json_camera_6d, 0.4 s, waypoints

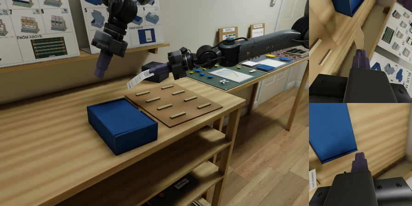R -175 -95 710, -38 91 17, -73 -18 -66, 0. L -7 -120 860, -95 24 20, -31 -82 -48, 0. Base. Camera 423, 3 -90 -44
{"right": {"position": [-0.175, -0.095, 0.710], "rotation": [0.571, 0.378, -0.729, -0.727, -0.181, -0.663], "gripper": 0.000}, "left": {"position": [-0.007, -0.120, 0.860], "rotation": [-0.045, 0.521, -0.852, -0.306, -0.820, -0.485], "gripper": 0.000}, "base": [0.000, 0.000, 0.000]}

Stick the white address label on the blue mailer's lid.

{"right": {"position": [-0.175, -0.095, 0.710], "rotation": [0.571, 0.377, -0.729, -0.727, -0.181, -0.663], "gripper": 0.001}, "left": {"position": [-0.084, -0.056, 0.730], "rotation": [0.336, 0.503, -0.796, -0.259, -0.763, -0.592], "gripper": 0.000}, "base": [0.000, 0.000, 0.000]}
